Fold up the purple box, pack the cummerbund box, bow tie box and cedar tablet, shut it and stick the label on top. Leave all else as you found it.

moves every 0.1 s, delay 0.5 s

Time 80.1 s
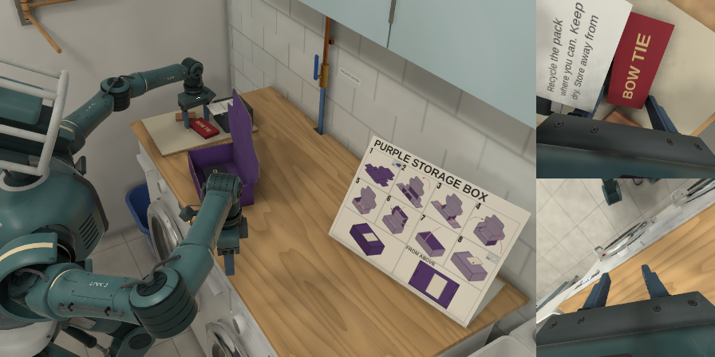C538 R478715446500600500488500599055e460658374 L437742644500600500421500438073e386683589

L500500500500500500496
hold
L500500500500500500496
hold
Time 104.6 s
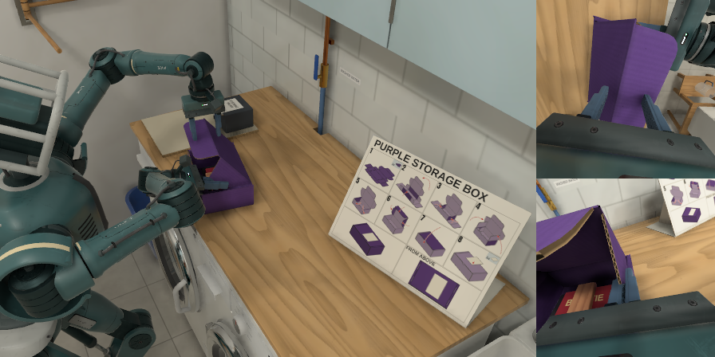C538 R473724530591529529530499405002e454677454 L458699554502600501405502470059e388657582

L508509502503500489490
L507506502504500486488
L505505502504499488490e487501505
hold
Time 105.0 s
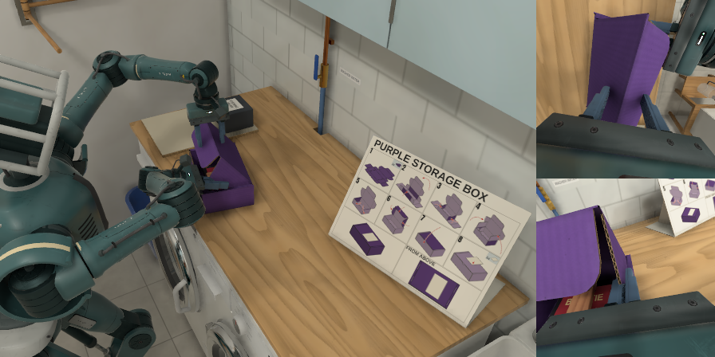C538 R473724530591530528530499405002e454677454 L461705555503600501405503470052e390659583

hold
L501503501500500500500
hold
hold
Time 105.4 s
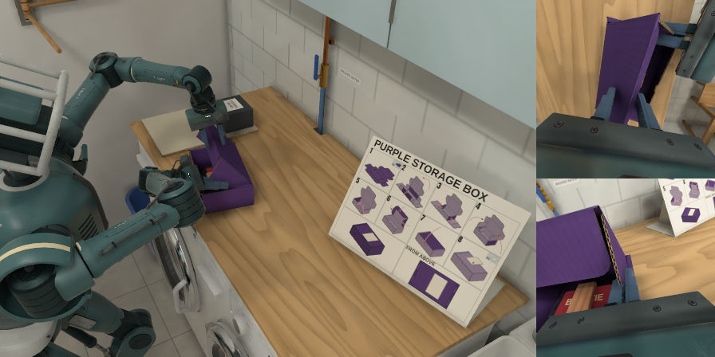C538 R473724530591529528530499405002e454677454 L464707556519598506406520471033e386661585

R500501500501500502512
hold
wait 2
R490497497499499501500
R471490490498499501500
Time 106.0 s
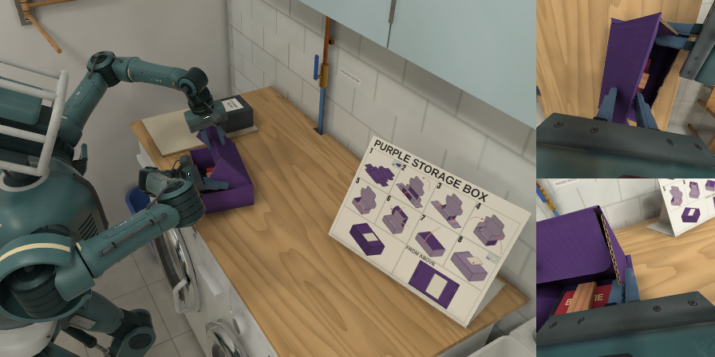C538 R473724530591529528530499405002e454677454 L464707556522597507407523471031e384661585

R465483480493493504526
R475480469483484510500
R491481461475477515500 L500504501501500498500
R500482459472474516500 L499507500501502495500
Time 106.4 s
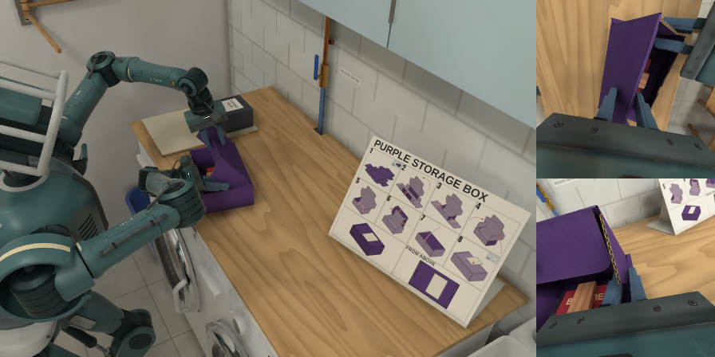C538 R473724530591531529530500405014e455677454 L464707556522597507407523471031e384661585

R503483460472473517500 L496512500503502489500
R504483460472473517500 L492518499505501483500
R504484461474474516500 L489522499506500478503
R504485463476476515500 L489525499507500476500
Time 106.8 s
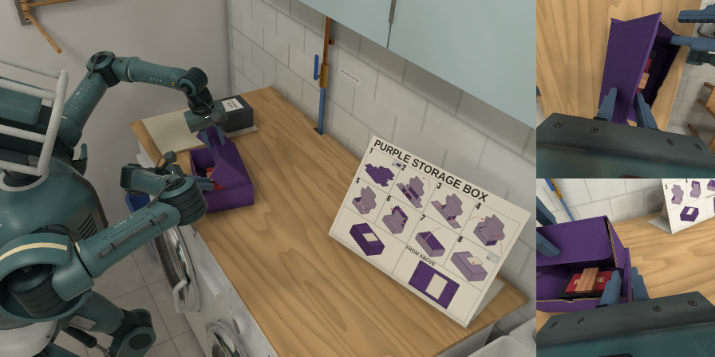C538 R462718522585541534541491409024e458670448 L464707556522597507407523471031e384661585

R503488472482482511500 L490526499507500476500
R502494486490491506500 L493526498506500476497
L495519498502500487500
L496508499497500507500
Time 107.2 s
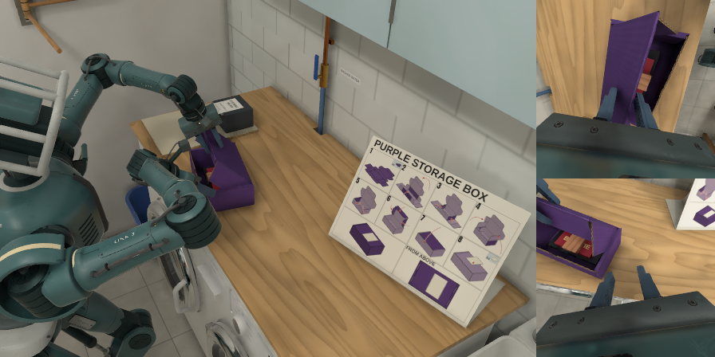C538 R462711505557573538574474439040e466659420 L462711555537592511411538475031e377664588

L497501499494500521510
L496500499493500526500e523478495
L494500498493500526517
L491501498494500525500
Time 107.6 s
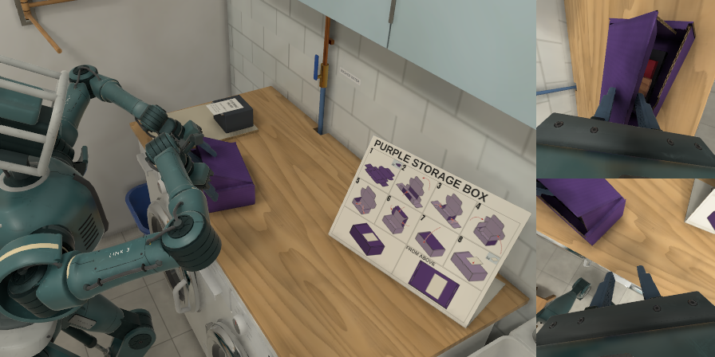C538 R463706493535589529591475467040e467657407 L458720555566572519430569480034e364676592

L490501497494500522517
L489503497495500519500
L490507497496500514511
L492512498497500509500
